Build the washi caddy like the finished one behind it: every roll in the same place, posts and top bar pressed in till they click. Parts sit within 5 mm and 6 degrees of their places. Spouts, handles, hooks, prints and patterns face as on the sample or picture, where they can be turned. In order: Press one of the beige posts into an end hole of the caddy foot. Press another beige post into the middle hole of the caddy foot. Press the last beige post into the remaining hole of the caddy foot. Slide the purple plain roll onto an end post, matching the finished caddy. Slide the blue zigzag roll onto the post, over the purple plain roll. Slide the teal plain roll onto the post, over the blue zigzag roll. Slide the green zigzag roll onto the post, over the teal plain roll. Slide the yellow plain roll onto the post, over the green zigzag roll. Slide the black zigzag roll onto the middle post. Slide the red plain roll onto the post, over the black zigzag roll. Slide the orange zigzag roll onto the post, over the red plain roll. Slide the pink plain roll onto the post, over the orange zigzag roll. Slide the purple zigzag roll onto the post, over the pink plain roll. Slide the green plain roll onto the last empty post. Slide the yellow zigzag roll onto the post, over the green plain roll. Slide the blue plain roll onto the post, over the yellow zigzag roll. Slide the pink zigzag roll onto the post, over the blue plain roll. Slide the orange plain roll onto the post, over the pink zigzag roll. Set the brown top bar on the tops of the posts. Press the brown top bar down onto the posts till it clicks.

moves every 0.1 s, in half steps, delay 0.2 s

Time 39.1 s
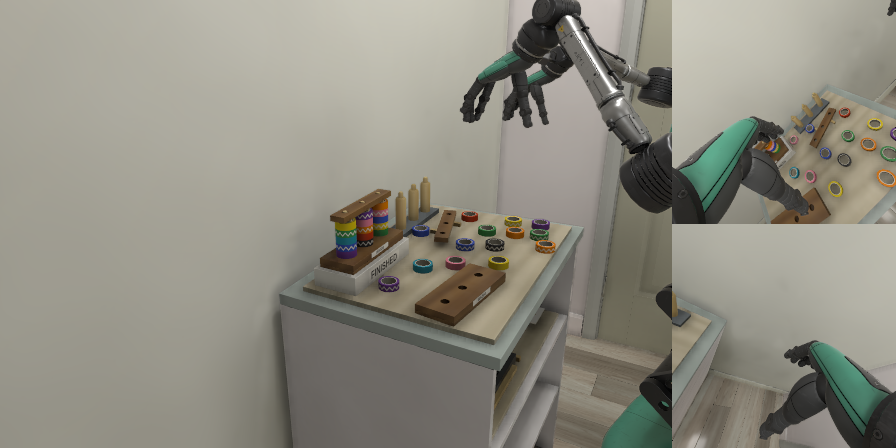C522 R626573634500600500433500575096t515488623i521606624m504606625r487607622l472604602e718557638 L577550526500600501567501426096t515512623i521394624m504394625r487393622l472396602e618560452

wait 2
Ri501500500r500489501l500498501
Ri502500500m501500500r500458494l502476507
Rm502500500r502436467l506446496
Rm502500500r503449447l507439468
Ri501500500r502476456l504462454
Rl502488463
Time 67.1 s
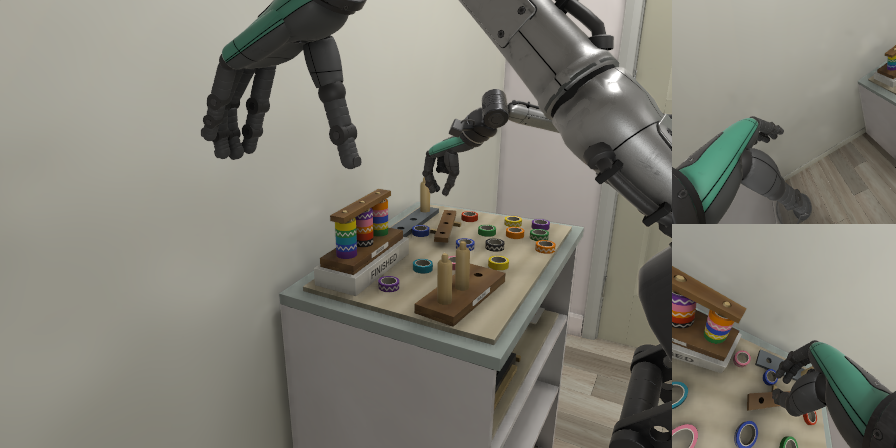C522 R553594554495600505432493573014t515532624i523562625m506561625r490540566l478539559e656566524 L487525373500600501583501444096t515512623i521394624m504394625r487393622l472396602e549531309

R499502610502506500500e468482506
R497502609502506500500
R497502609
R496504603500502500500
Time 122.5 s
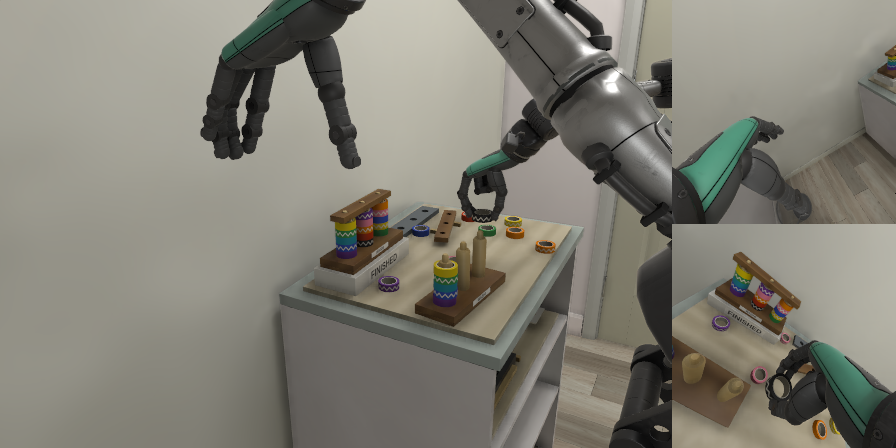C522 R566595512500600501422500563034t515518624i524567625m506568625r490540559l479540554e663538531 L487525373500600501583501444096t515512623i521394624m504394625r487393622l472396602e549532309

R452484413498490500500t500514498i499493499r500501499e410502490
R464502436500494500500r500501499l500501499e429508488
R478516459500496502500r500501499e455510489
R491516482r499501499l500501499
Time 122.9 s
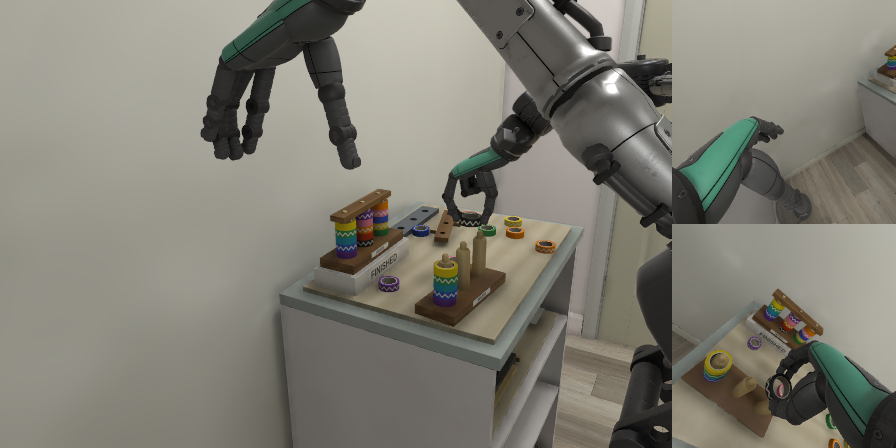C522 R555590493501600500416501555034t515518624i524567625m506568625r490541557l478540552e644538531 L487525373500600501583501444096t515512623i521394624m504394625r487393622l472396602e549532309

Rt501514498r499502499
hold
R500500500
R500502500
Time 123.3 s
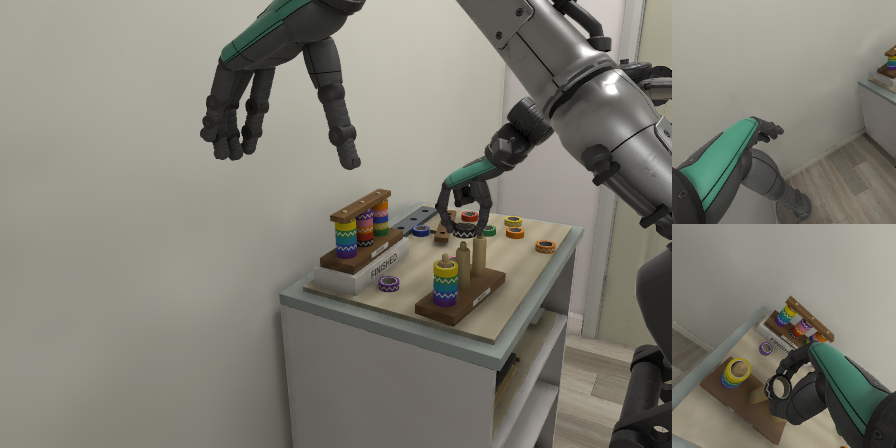C522 R552592487500600500415500553034t514518624i524567626m506568625r490542556l478542551e639540530 L487525373500600501583501444096t515512623i521394624m504394625r487393622l472396602e549532309

R500520500
R500540500
R500558500
R500570502
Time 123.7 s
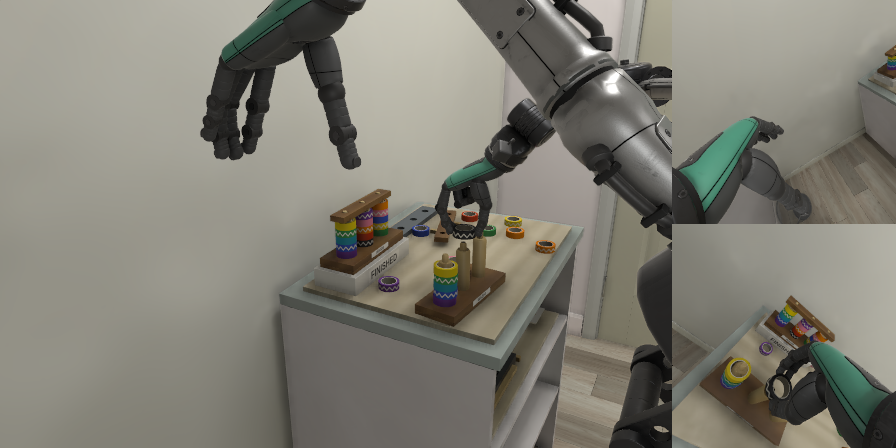C522 R552594487500600500415500553034t514518624i524567626m506568625r490543556l478542551e639541530 L487525373500600501583501444096t515512623i521394624m504394625r487393622l472396602e549532309

R500582500500500498500
R500584500e491530492
R500568500t502515497i499493498e493522493
R502546500t502518497i499492498m500492497
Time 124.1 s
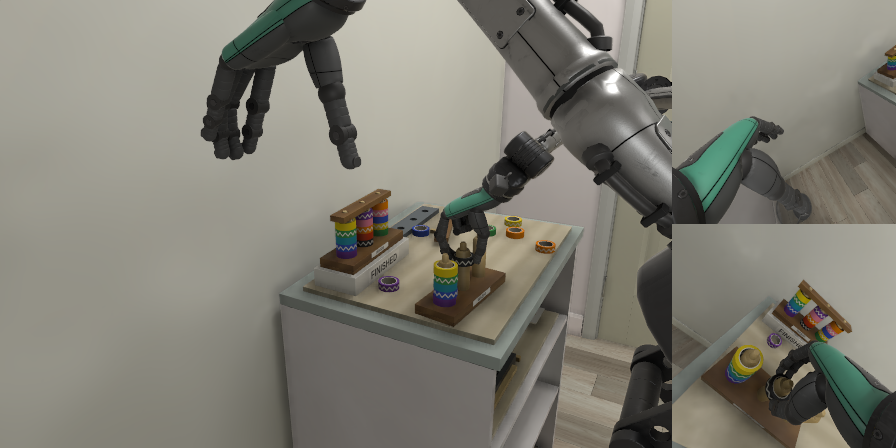C522 R552609488501600500415501553034t514518624i524567626m506568625r490543556l478542551e638547529 L487525373500600501583501444096t515512623i521394624m504394625r487393622l472396602e549532309

R502522500t501515497i499493498m500493497
hold
Rm500494498
hold
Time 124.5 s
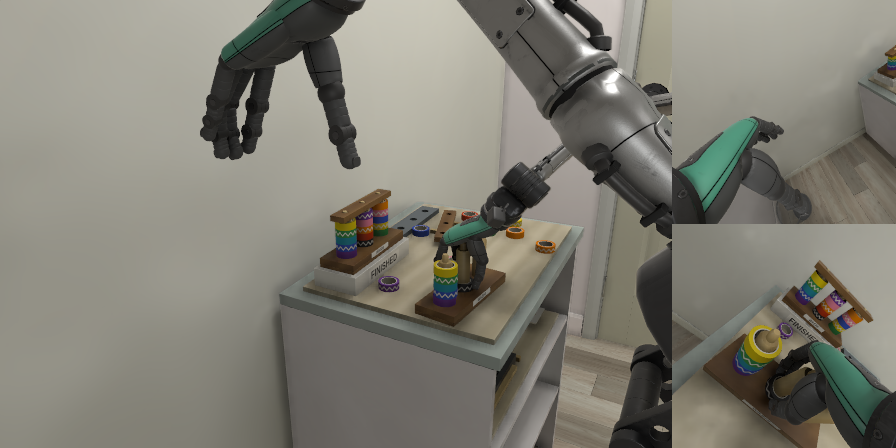C522 R552620488501600500415501553034t515518624i524567626m506568625r490543556l478542551e637551527 L487525373500600501583501444096t515512623i521394624m504394625r487393622l472396602e549532309

Rt501511499i499495499m500495499
Rt500504500i500498500m500498500
R502500498t500499500i500501500m500501500
Rt500499500i500501500
Rt500498500i500502500m500502500
R500498500t500498500i500503500m500502500
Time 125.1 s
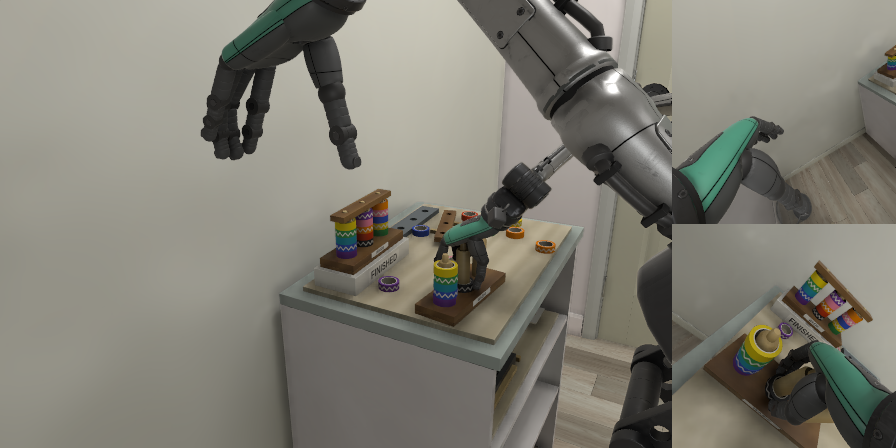C522 R553620487501600500415501553037t515516624i524568626m506569625r490543556l478542551e638551527 L487525373500600501583501444096t515512623i521394624m504394625r487393622l472396602e549532309

R500492500t500495500i500507500m500508500r500499501l500499501
R498476500t500491500i500514500m500513500r500499502
R498456502t500488500i500517500m500516500r500498506l501498505
R501428506502502500500t501492500r500499504l501499504
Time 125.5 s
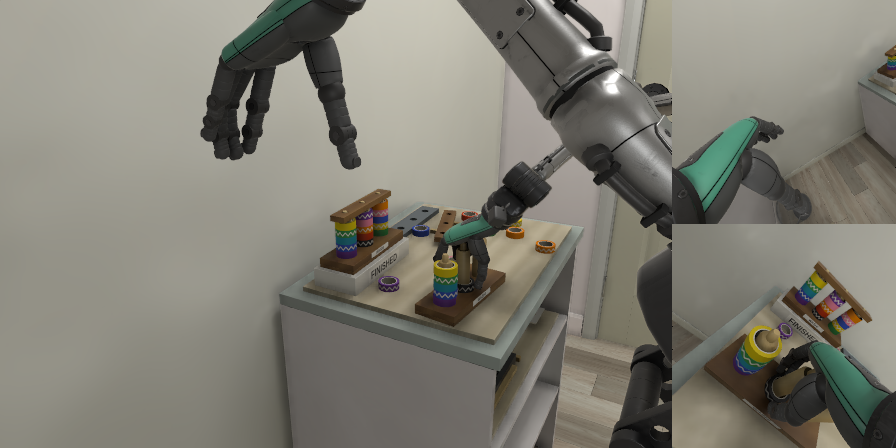C522 R553619487501600500415501553046t514512624i524573626m506574625r490543556l478541551e638551528 L487525373500600501583501444096t515512623i521394624m504394625r487393622l472396602e549532309

R504406513500504500500t501498500r500499507l501498504e510456512
R509404535500508500500m500502500r500499505l501499504
R517418560500508500500l501500504
R524450586500510500500
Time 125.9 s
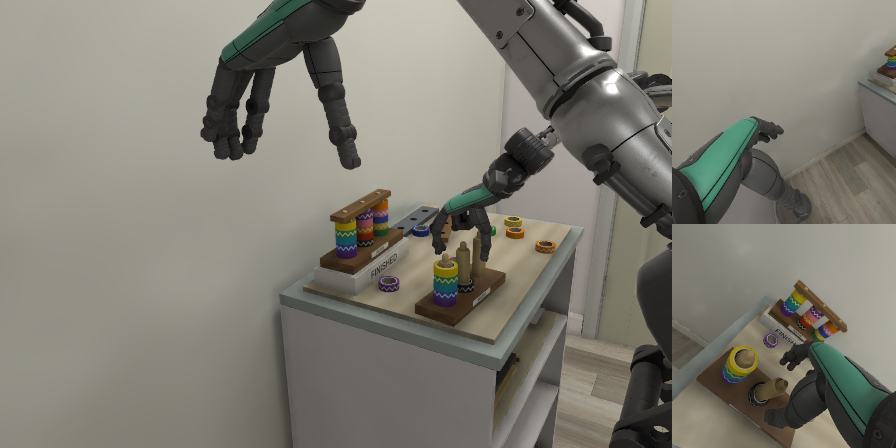C522 R553602490500600500417500555069t515504625i524588626m506587625r490541563l478539556e639545529 L487526373500600501583501444096t515512623i521394624m504394625r487393622l472396602e549532309

R527482601500512500500r500500501
R528504607500512500500
R528516607500512500500e563490500
R528520605500514500500
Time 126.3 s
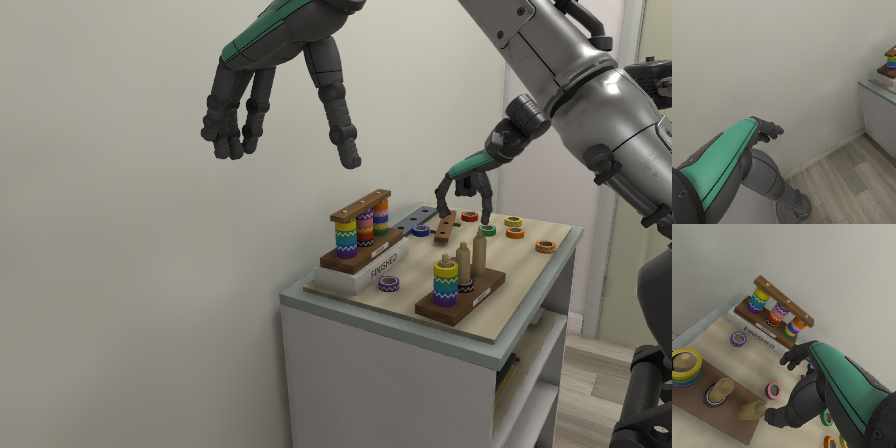C522 R558594509500600500421500562068t515505625i524588626m506588625r490540566l479539559e652539532 L487525373500600501583501444096t515512623i521394624m504394625r487393622l472396602e549532309

R528520605500514500500
R528522605500514500500
R528520607502514500500
R528520605502514500500
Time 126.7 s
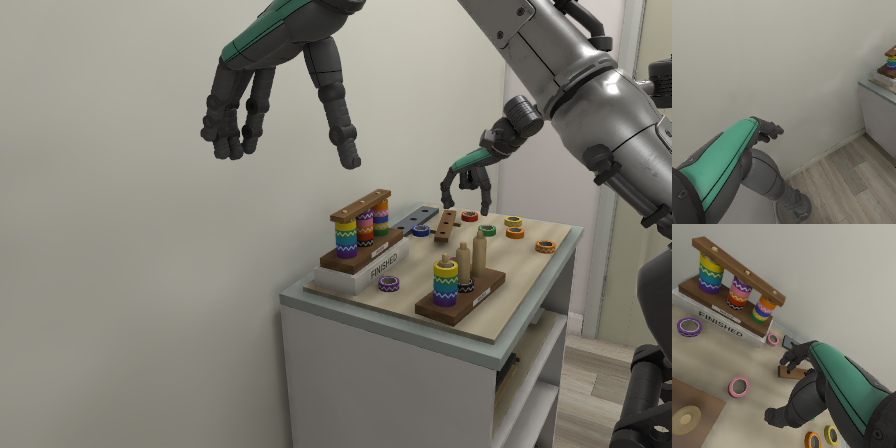C522 R564598532500600500428500569068t515505625i524588626m506588625r490540566l479539559e664538531 L487525373500600501583501444096t515512623i521394624m504394625r487393622l472396602e549532309

R528520605502514500500
R528520605500512500500
R528520605500512500500
R526520605502512500500e496498501
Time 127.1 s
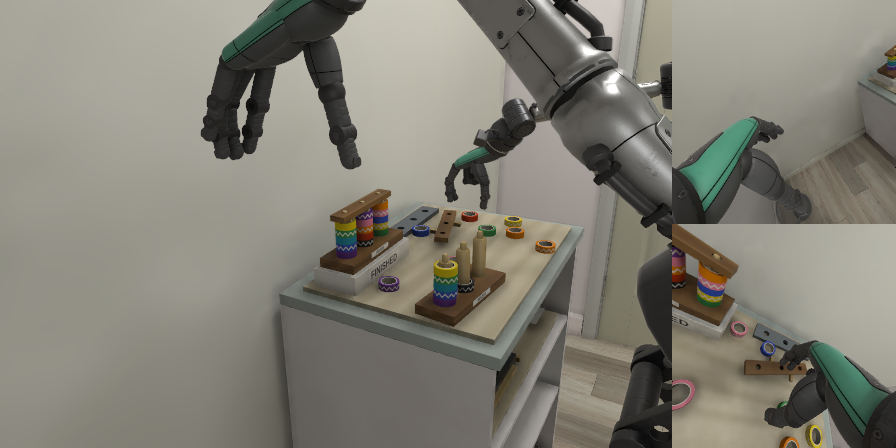C522 R570603555500600500435500576068t515505625i524588626m506588625r490540566l479539559e670539530 L487525373500600501583501444096t515512623i521394624m504394625r487393622l472396602e549532309

R526524603502510500500e494498501
R527528601502508502500e485504503
R526538593500508500500
R517540567
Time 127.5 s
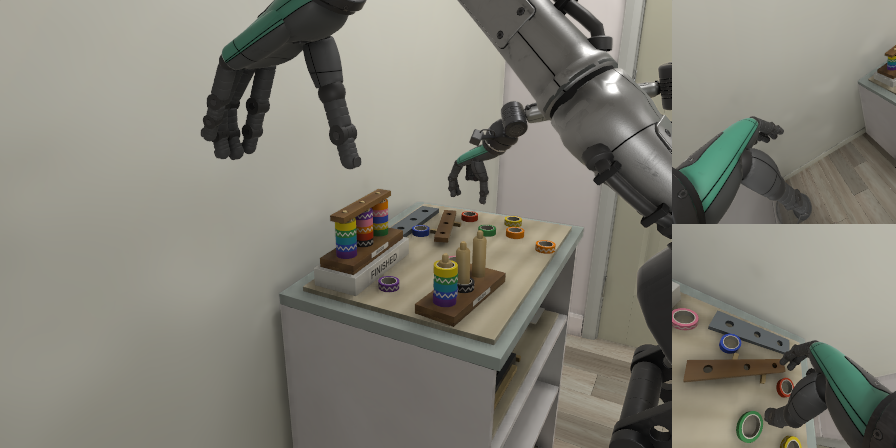C522 R576608577500600500441500581068t515505625i524588626m506588625r490540566l479539559e669539531 L487525373500600501583501444096t515512623i521394624m504394625r487393622l472396602e549532309

R509538536502502500500
R503522515
R502508502
hold
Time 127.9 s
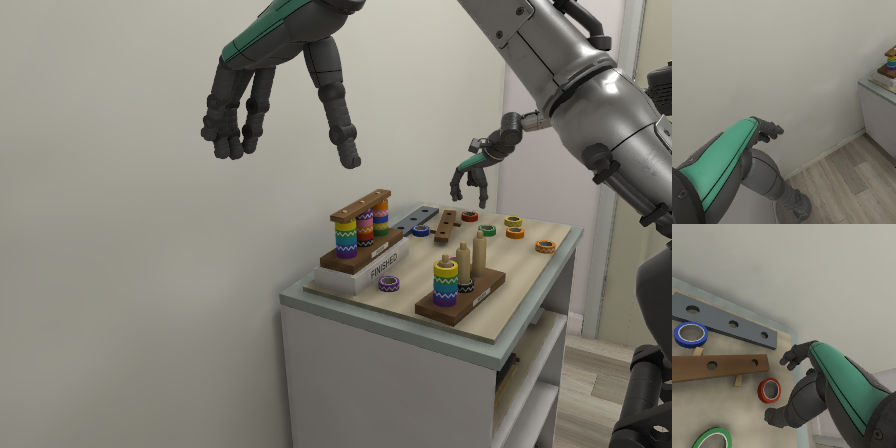C522 R580616590500600500444500583068t515505625i524588626m506588625r490540566l479539559e665541531 L487525373500600501583501444096t515512623i521394624m504394625r487393622l472396602e549532309

hold
R500508500t500502500i499499500m500497500
R500518500t500505500i499497500m500495500
R500528500
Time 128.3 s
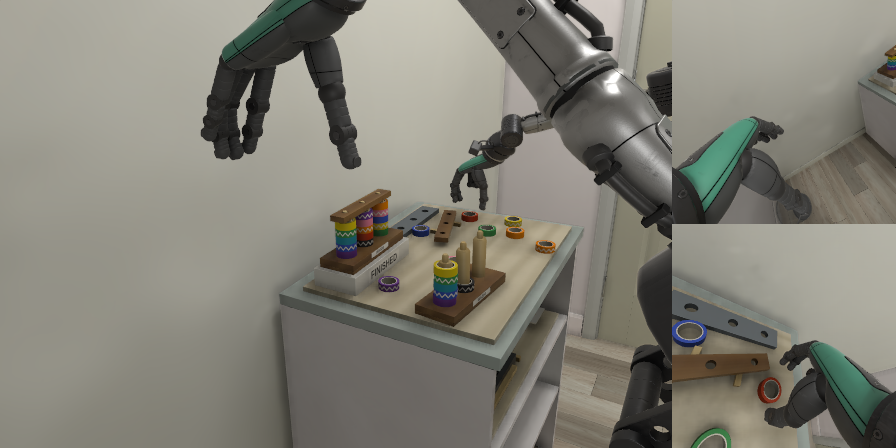C522 R580616590500600501444499583068t515505625i524588626m506588625r490540566l479539559e665542531 L487525373500600501583501444096t515512623i521394624m504394625r487393622l472396602e549532309

R500534500t500504500i500497500m500495500
R500530500t500504500i500497500m500495500
R502522500t500504500i500497500m500495500
R502512500t499504500i500496500m500495500
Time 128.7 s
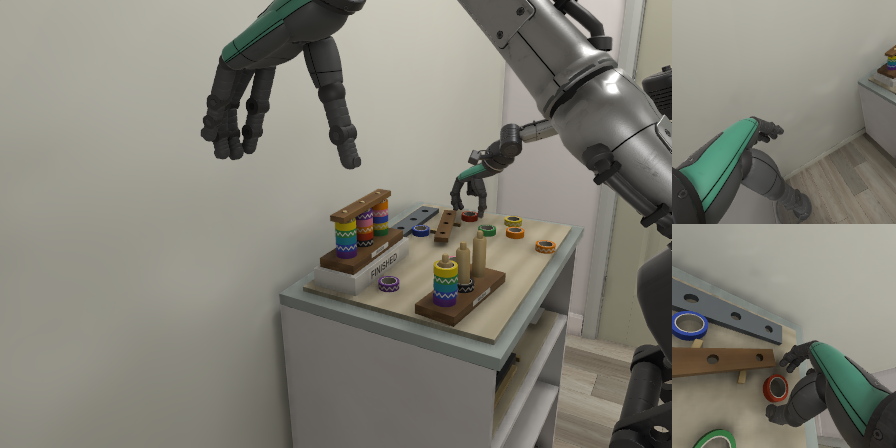C522 R580622590500600501444500583058t515510625i523585626m506582625r490540566l479539559e663544531 L487525373500600501583501444096t515512623i521394624m504394625r487393622l472396602e549532309

Rt499504500i500496500m500495500
Rt500504500i500496500m500495500
Rt500504500i500495500m500495500
R500500500498500500500t500504500i500495500m500495500
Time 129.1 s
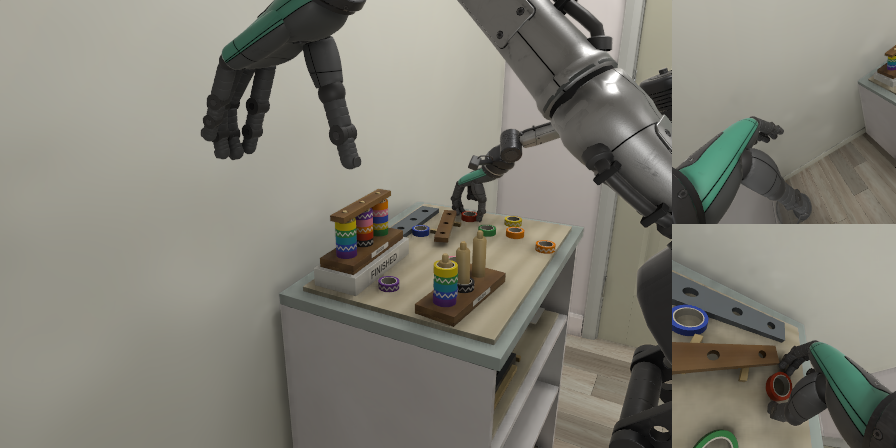C522 R580625590500600501444500583048t515515625i523580626m506575625r490540566l479539559e662545531 L487525373500600501583501444096t515512623i521394624m504394625r487393622l472396602e549532309

Rt500504500i500494500m500495500
Rt500504500i500494500m500495500
Rt500499500i500494500m501500500
R500496498i500494500
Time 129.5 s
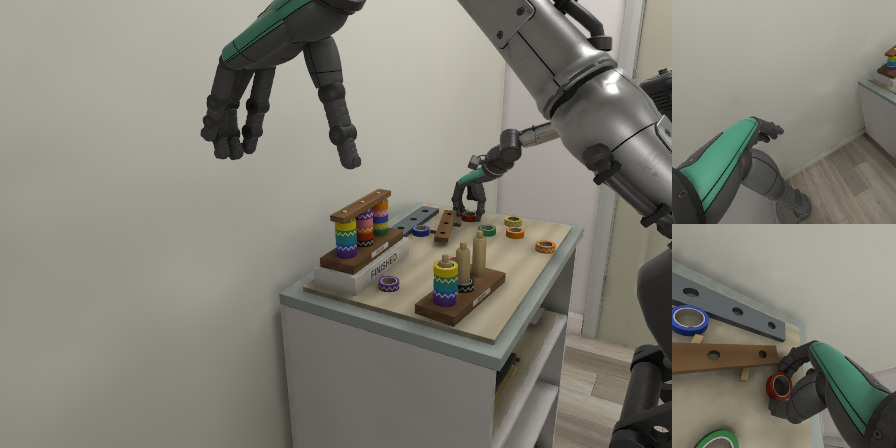C522 R580625590500600500444500583039t515518625i523574626m506570626r490540566l479539559e662545531 L487525373500600501583501444096t515512623i521394624m504394625r487393622l472396602e549532309

R500478498i500493499m500501499
R498458491t500503499i500498499m500498499
R489450461500498500500t501509499i500497499m500496499r500500499l500500499
R483450429500496500500t501513498i500497499m500494499r500500497l500500497
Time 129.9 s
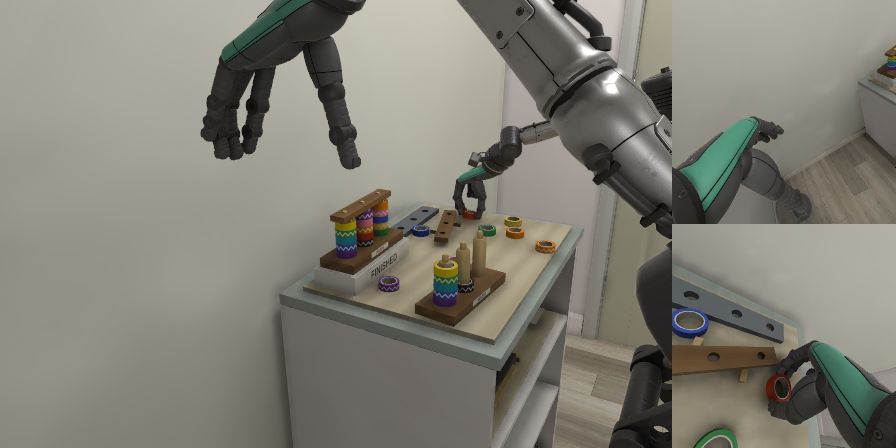C522 R580622590500600500444500583038t515516625i524567626m506571625r490540566l479539559e663544531 L487525373500600501583501444096t515512623i521394624m504394625r487393622l472396602e549532309

R477458410500494500500i499495499
R473466401500492500500t501513498i499493498m499493498r500500497
R474472397500490500500t501514497i499492498m499492497r500500497l501501498e508488500
R474474397498488500500t501516497m499491497l501501498
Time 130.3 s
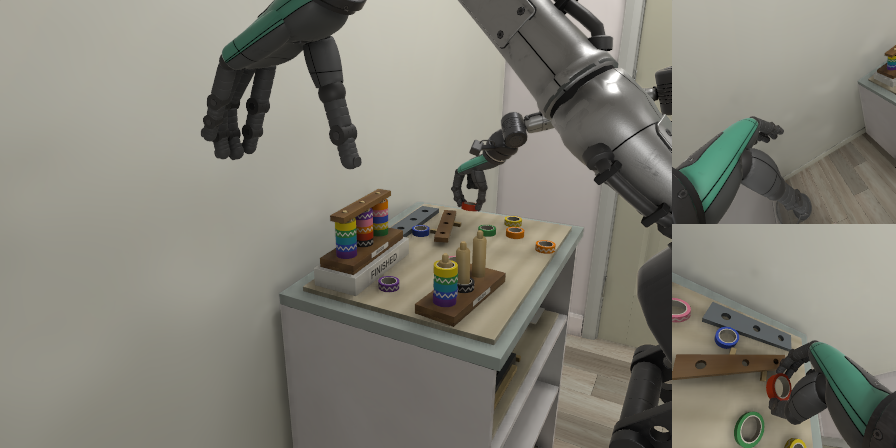C522 R576612574500600500441500581035t515519624i524568625m507570625r490540563l479539557e668541531 L487525373500600501583501444096t515512623i521394624m504394625r487393622l472396602e549532309

R474472397498488500500t501519496i499491498m500491497r500500497l501501498
R474474397500488500500t501520496i499490498m500490497r500501497l500500498
R474474397500488500500l500500498
R473472399498488500500r500501497l500500498
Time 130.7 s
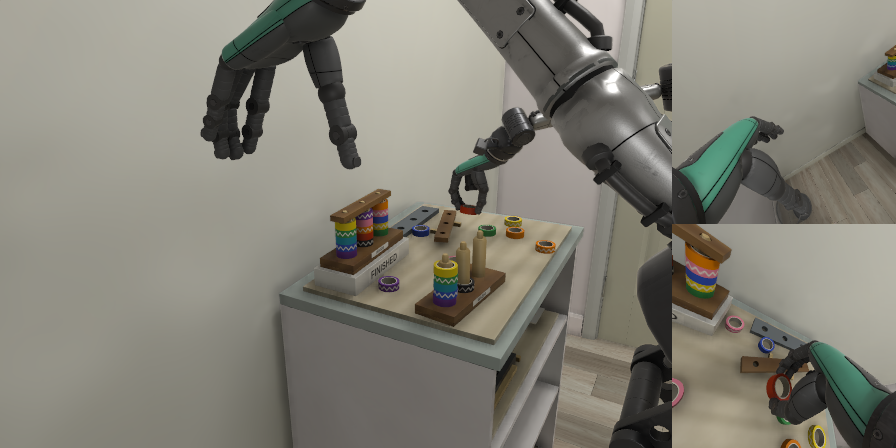C522 R570606552500600500434499575034t515519624i524567625m506569625r490540560l479540554e670539530 L487525373500600501583501444096t515512623i521394624m504394625r487393622l472396602e549532309

R471472398498488500500l500501498e473498505
R472472396500488500500e462498505
R474472397500488500500i498491497r500501499l500501499e456494506
R474474397498488500500e450496504
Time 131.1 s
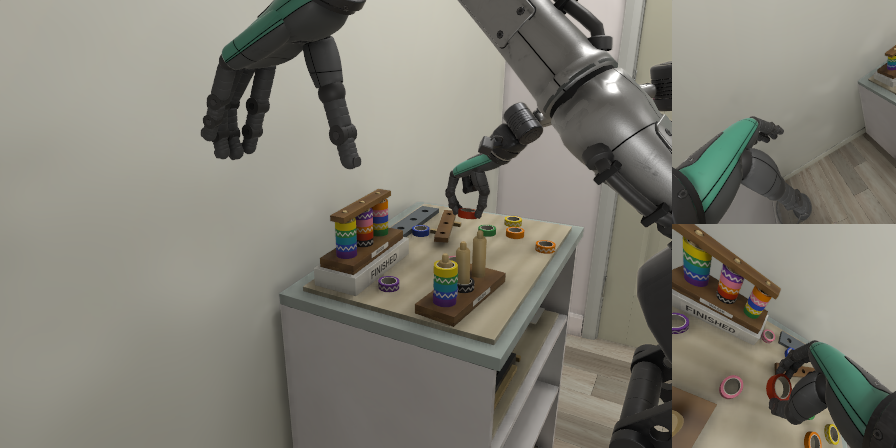C522 R564600530499600501428499569033t515519624i524566625m506569625r490541557l478541552e666539531 L487525373500600501583501444096t515512623i521394624m504394625r487393622l472396602e549532309

R474472397498490500500
R474472397498490500500
R473474399500492500500
R474478403500494498500
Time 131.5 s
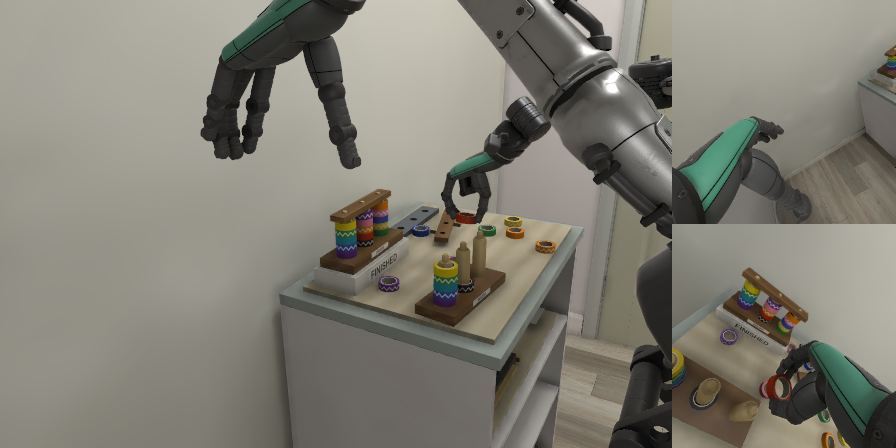C522 R558594507499600500423499563034t515519624i523566625m506568625r490542556l478542551e655539532 L487525373500600501583501444096t515512623i521394624m504394625r487393622l472396602e549532309

R480492427500496500500
R489508453
R496510479t501518496i499493498m500492497r499501499
R499504494t501515498i500494499m500494498
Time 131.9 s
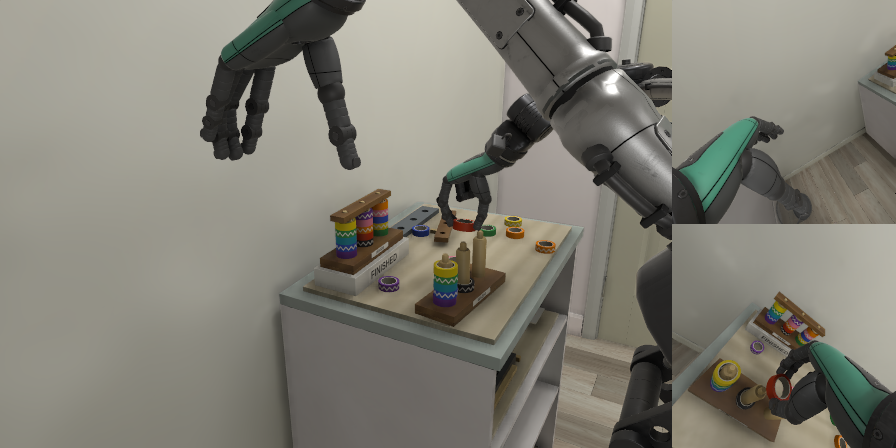C522 R553591490499600501420499560034t515519624i523566625m506568625r490542556l478542551e639540530 L487526372500600501583501444096t515512623i521394624m504394625r487393622l472396602e549532309

hold
hold
R498516498t500514497m500493497e498500500
R497534495
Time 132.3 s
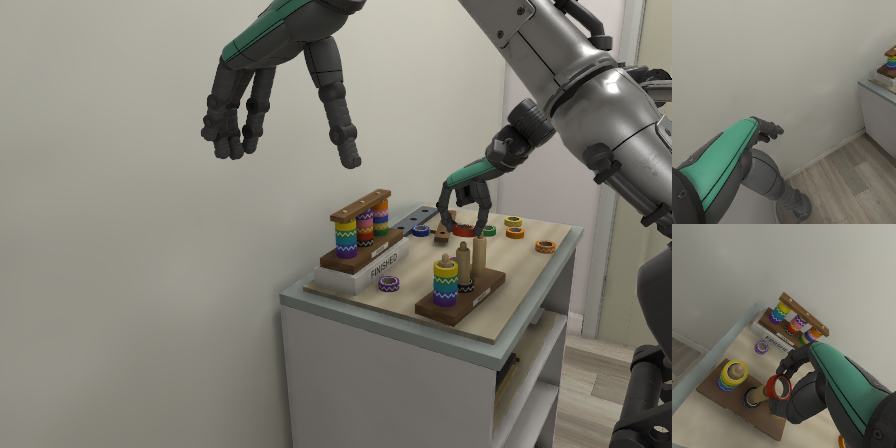C522 R552592488499600500420499560034t515519625i524567626m506569625r489543556l478542551e637541529 L487525373500600501583501444096t515512623i521394624m504394625r487393622l472396602e549532309

R498550498498498498500
R500560500
R502570500
R500572500
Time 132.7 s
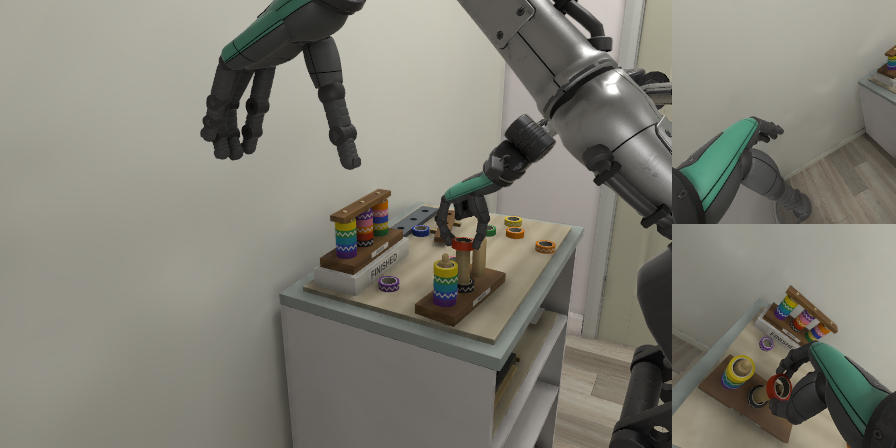C522 R552601487500600500420500560034t514519624i524567626m507569625r489543556l478542551e636543529 L487525373500600501583501444096t515512623i521394624m504394625r487393622l472396602e549532309

R500558500e497518495
R500536500
R500516500t502514498
R502506500
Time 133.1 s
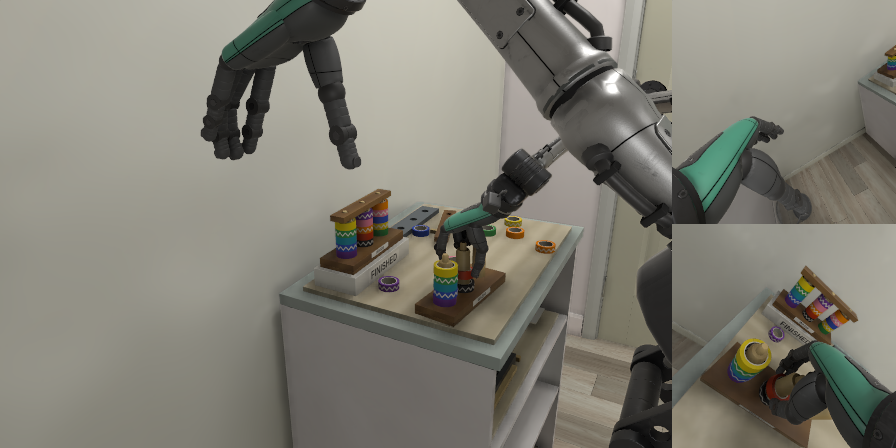C522 R552614487501600500420501559034t514519624i524567626m507569625r489543556l478542551e636549528 L487525373500600501583501444096t515512623i521394624m504394625r487393622l472396602e549532309

hold
hold
R500500498t501511499i499495499m500495499
R502500498t500504500i500498500m500498500
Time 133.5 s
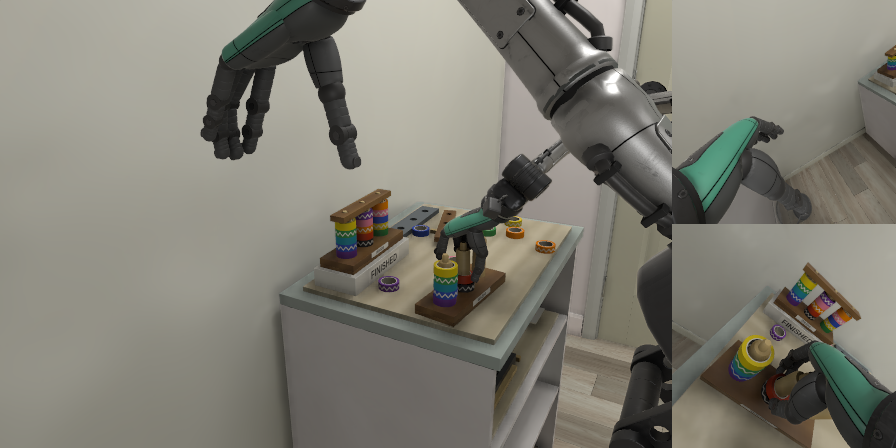C522 R552615487500600500420500559034t515519624i524567626m507569625r489543556l478542551e636550528 L487525373500600501583501444096t515512623i521394624m504394625r487393622l472396602e549532309

Rt500499500i500501500m500501500
Rt500499500i500501500m500501500
R500498500t500498500i500502500m500502500
R500492500t500498500i500503500m500502500
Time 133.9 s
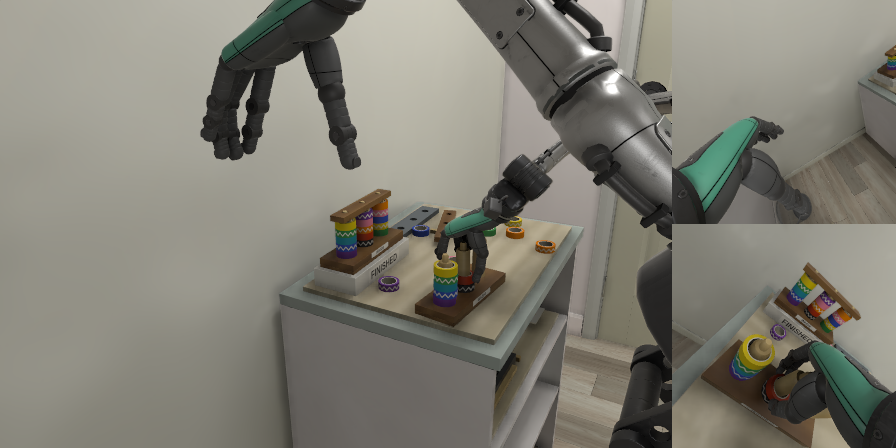C522 R553616487500600500420500559037t515517625i524568626m507570625r489543556l478542551e636550528 L487525373500600501583501444096t515512623i521394624m504394625r487393622l472396602e549532309

R500478500t500495500i500507500m500506500r500499501l500499501
R501462504t500491499i500514499m500512500r500499502l500500503
R515442515t500488499i500517499m500515500r500498506l501498505
R535432531t500492500r500499504l501499503
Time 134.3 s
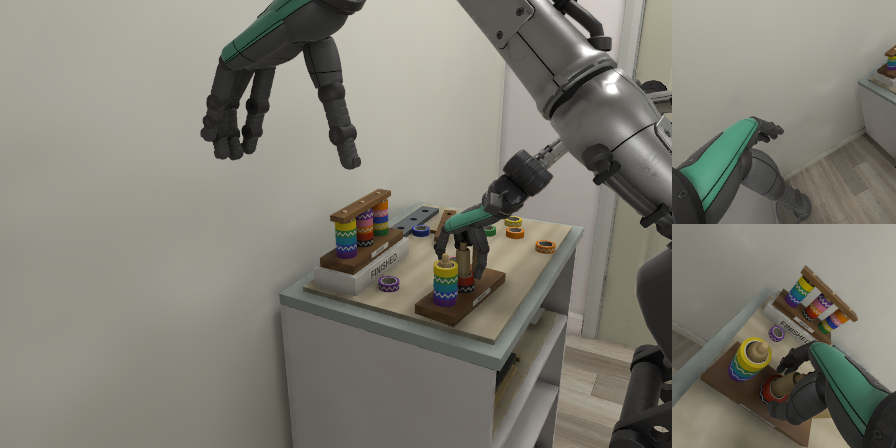C522 R553613487500600500420500559045t515514625i524573626m507574625r490542556l478541552e636549528 L487525373500600501583501444096t515512623i521394624m504394625r487393622l472396602e549532309

R556454548t500497500r501497504l501498505
R571488561i499502500r501498503e601474514
R579510567500496500500m499501500r500499503
R578520569500492500500r500500502l500500502
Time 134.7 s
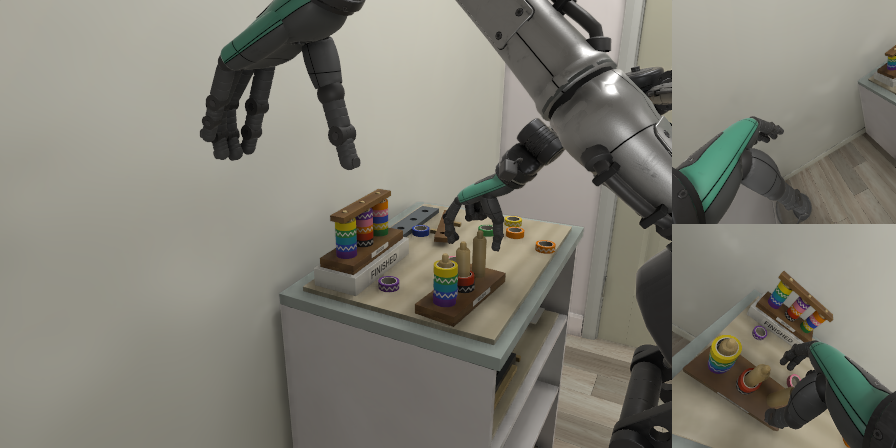C522 R561602495500600500420500559068t515504624i524588625m507587625r490540562l478539557e647543531 L487526373500600501583501444096t515512623i521394624m504394625r487393622l472396602e549532309

R579526567500488498500
R577526566500486498500r500501501
R577524566500484500500r500501501
R579524567500484500500r500501501
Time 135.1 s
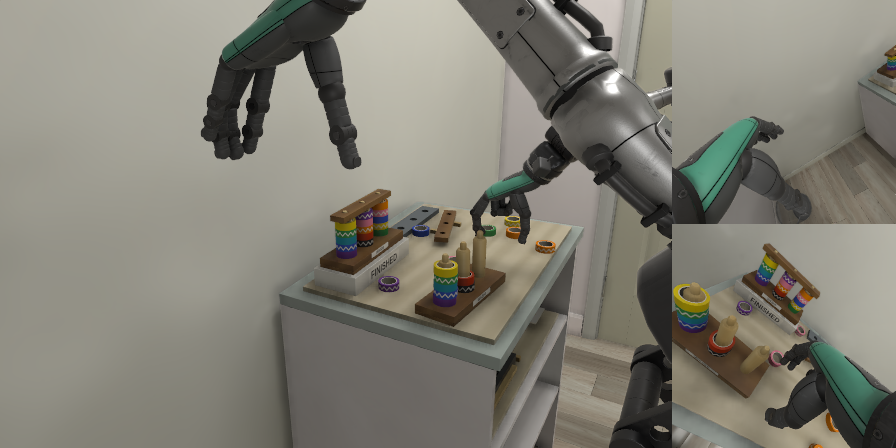C522 R578606509500600500416500554068t515505624i523588625m506588625r490539564l478539560e673539530 L487525373500600501583501444096t515512623i521394624m504394625r487393622l472396602e549532309

R579524567500484500500
R576524568500484500500r500500501
R577524566500486500500
R573522563502488500500e549482461
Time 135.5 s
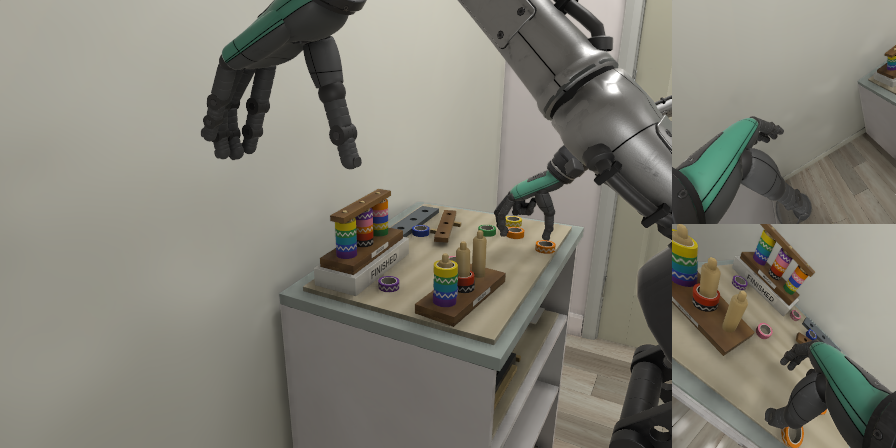C522 R595612523500600500410500543068t515505624i523588625m506588625r490540565l478539560e695534521 L487525373500600501583501444096t515512623i521394624m504394625r487393622l472396602e549532309

R557518550502492500500
R538512534500496500500
R519506516
R505502505
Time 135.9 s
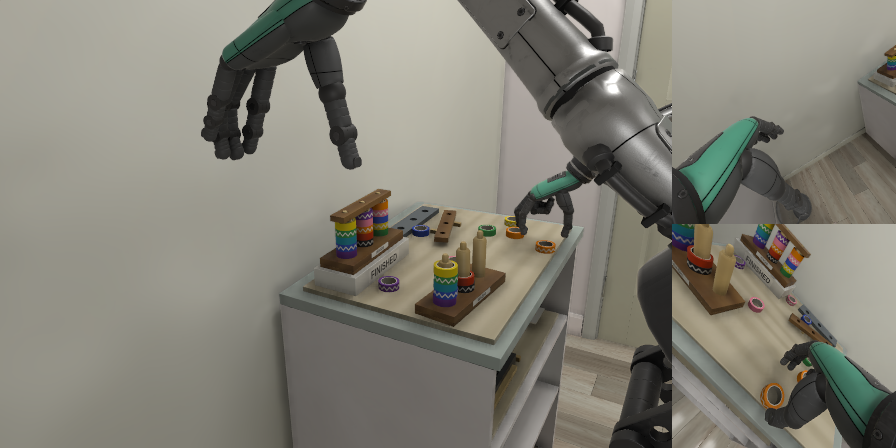C522 R609616535499600500407499536068t515505624i523588625m506588625r490540566l478539560e705530513 L487525373500600501583501444096t515512623i521394624m504394625r487393622l472396602e549532309

hold
hold
R500508500500498498500t500504500i500496500m500497500
R498518500t500506500i500494500m500495500
R498528500t500506500i500494500
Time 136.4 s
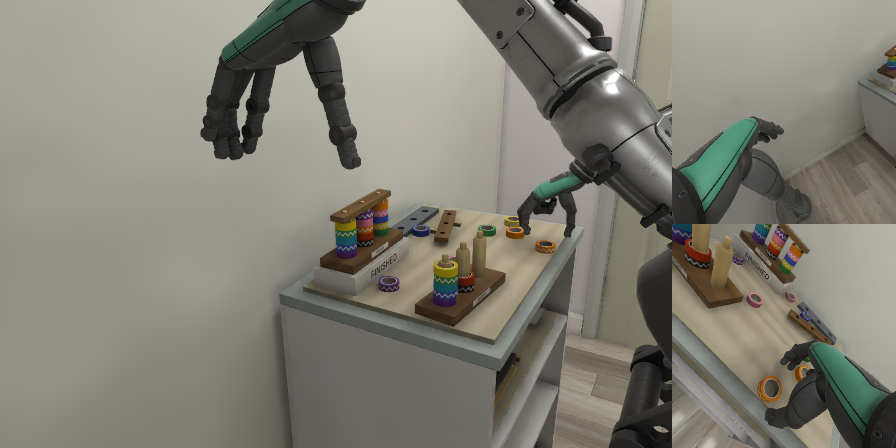C522 R611616537500600500407500536068t515505624i523588625m506588625r490540566l478539560e706529512 L487525373500600501583501444096t515512623i521394624m504394625r487393622l472396602e549532309

R498532500t500505500i500494500m500495500
R498528500t500505500i500494500m500495500
R500522500t500504500m500495500
Rt500504500i500496500m501495500
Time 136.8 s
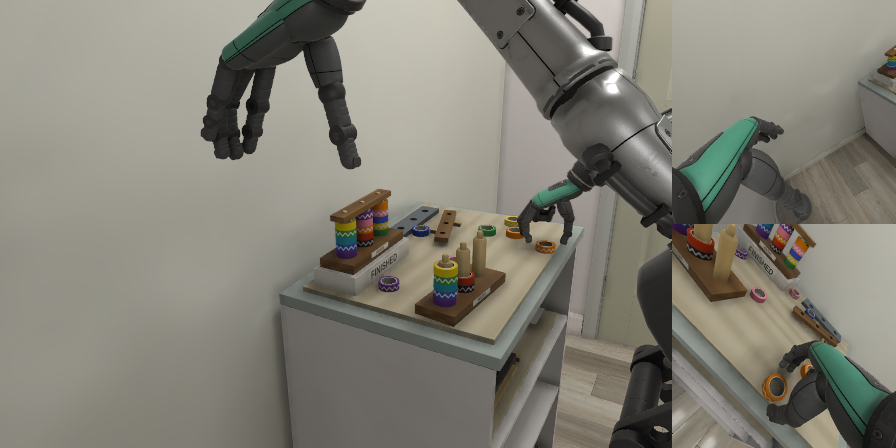C522 R610622537501600500406501535056t515511624i523582625m506583625r490540566l478539560e703530514 L487525373500600501583501444096t515512623i521394624m504394625r487393622l472396602e549532309

Rt500504500i500496500m501495500
R500500500t500504500i500496500m500495500
Rt500504500i500496500m500495500
Rt500504500i500496500m500495500
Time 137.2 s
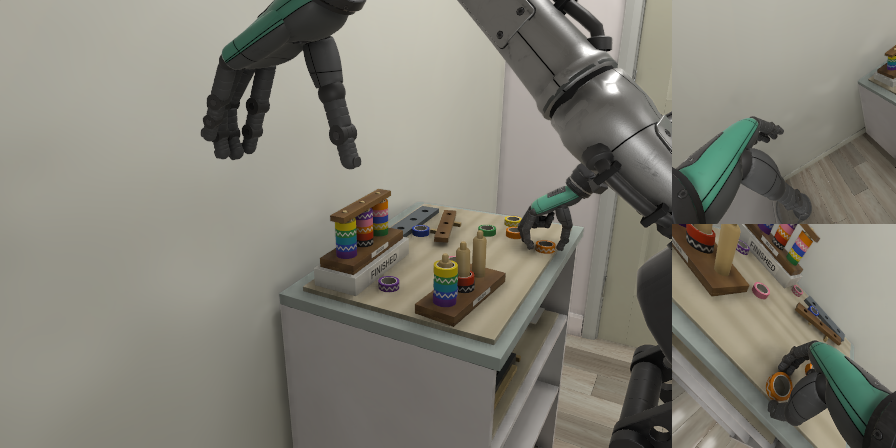C522 R610625537501600500406501535045t515516624i523576625m507576625r490540566l478539560e702531515 L487525373500600501583501444096t515512623i521394624m504394625r487393622l472396602e549532309

Rt500504500i500496500m500496500
Rt500499500i500496500m500501500
Rt500504499i500499500m500499499
R500496500t501513498i500497499m500495498r500500498l501500498
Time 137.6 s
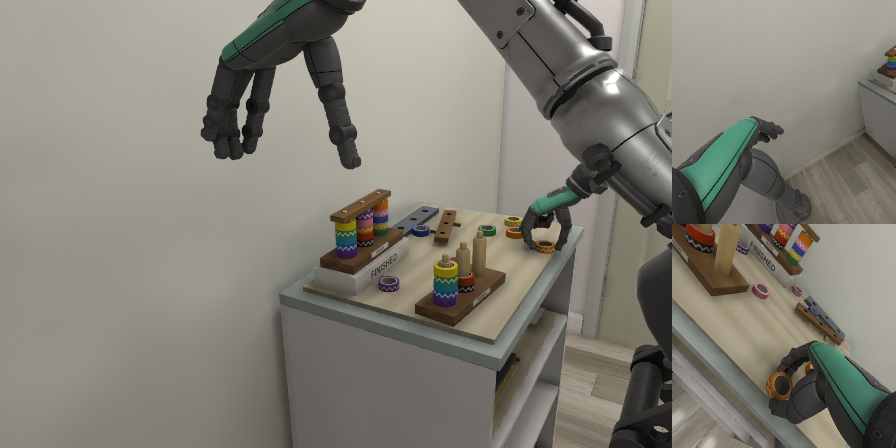C522 R610625537501600500406500535037t515519624i523571625m506571625r490540566l478539560e702531515 L487525373500600501583501444096t515512623i521394624m504394625r487393622l472396602e549532309

R498480498t501516497i499496499m500493498r500500497
R495460495t501511498m500495499l501501497
R479438482500502500500t501512498i499494499m499493499r500500497l501500497
R460428466500506500500r500500497
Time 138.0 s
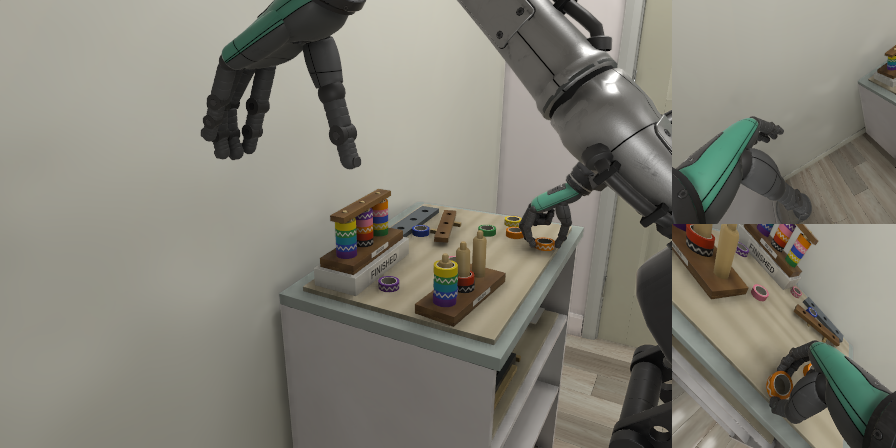C522 R610622536501600500406500535035t515521624i524572625m507571625r490540564l479539558e703531515 L487525373500600501583501444096t515512623i521394624m504394625r487393622l472396602e549532309

R441436449500508500500t501514498i500492499m500492498r500500497l500500498
R429452439500508500500t501516496i499491498m500491497r500500497l500500498
R423460436500510500500t501518496i499490498m500490497l500500498
R423464434500512500500t501520495r500501497l500501498
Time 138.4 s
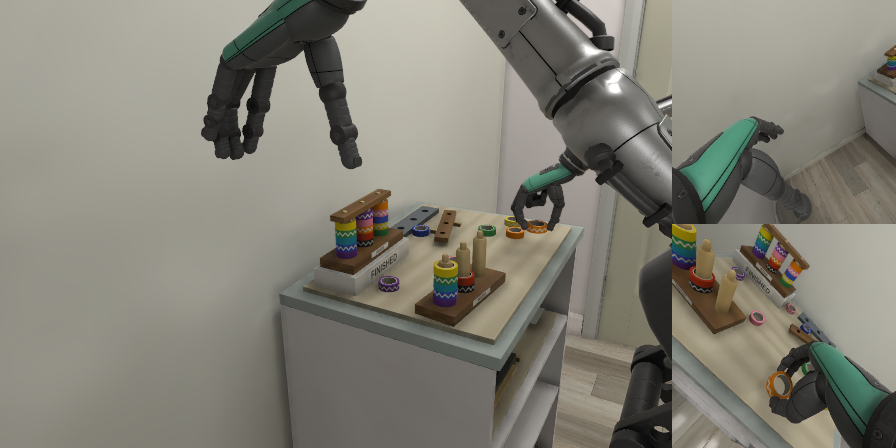C522 R600609528501600500408500539035t515521624i524571625m506571625r491540561l479539555e703530515 L487525372500600501583501444096t515512623i521394624m504394625r487393622l472396602e549532309

R423462434500512502500l500501498
R424462432500510502500
R423462434500510500500r499501499l500501499e390516539
R423464434500512500500e381508533
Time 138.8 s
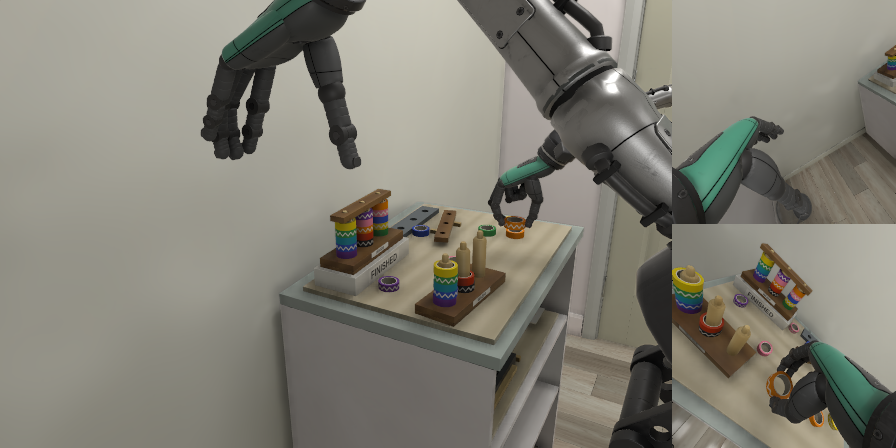C522 R583601514500600500412500547034t515521624i524571625m506570625r491540558l479540552e688535524 L487525373500600501583501444096t515512623i521394624m504394625r487393622l472396602e549532309

R423464434500510500500e375506522
R424464432498510502500r500501499l500501499e377502512
R424468432500508502500
R429480437500506500500
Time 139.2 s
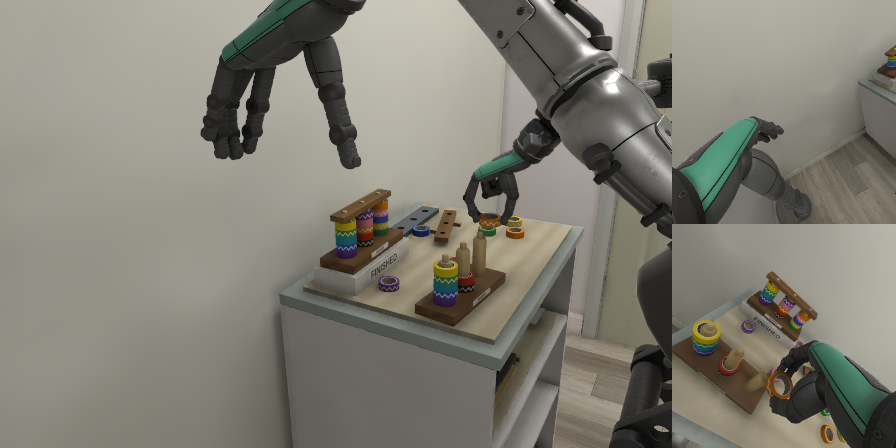C522 R567593500500600500416500554034t515521624i524571625m506570625r490541557l478541552e664538531 L487525373500600501583501444096t515512623i521394624m504394625r487393622l472396602e549532309

R448502453500504500500
R471520474
R490520490
hold
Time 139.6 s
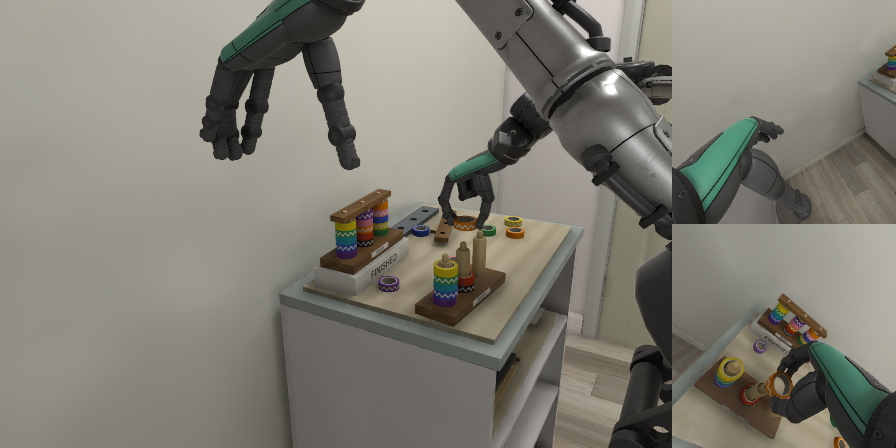C522 R553591489500600500418500558034t515521624i524571625m506570625r490542556l478542551e640539530 L487526372500600501583501444096t515512623i521394624m504394625r487393622l472396602e549532309

hold
hold
R501514496
R501530494500502500500
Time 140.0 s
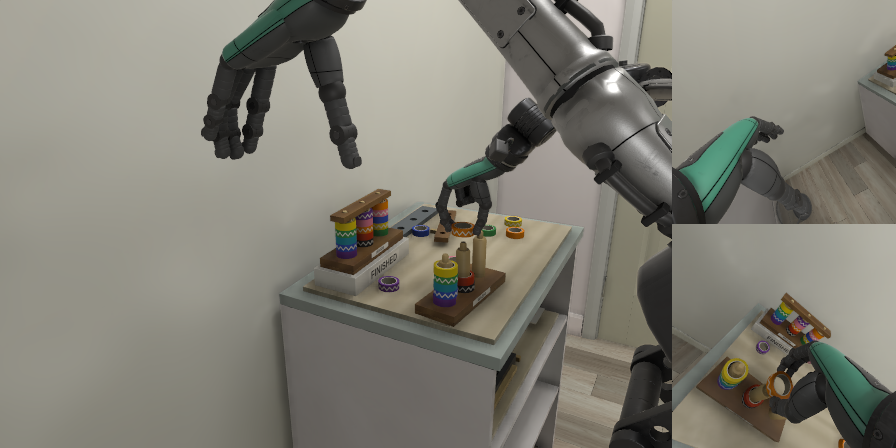C522 R553593488500600500418500558034t515521624i524571625m506570625r490542556l478542551e638540530 L487525373500600501583501444096t515512623i521394624m504394625r487393622l472396602e549532309

R503544496
R502552500
R500560502e499520496
R500562500e497518495
